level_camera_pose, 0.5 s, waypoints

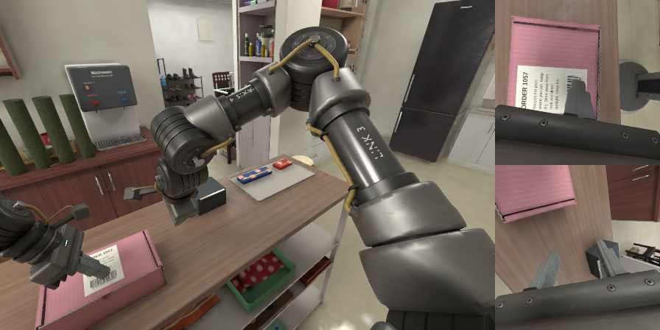R -192 365 442, -36 81 47, -48 -59 65, 60. L -322 437 318, 45 87 22, 44 0 -90, 0. Base. Head -38 28. Camera 1394, 0 47 88, 100 0 0
R452591361464581547452441565060 L419609330545587522544500410000 B500500500 E500500

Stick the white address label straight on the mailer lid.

R452591361465581547452441565060 L402592317545587522544500410052
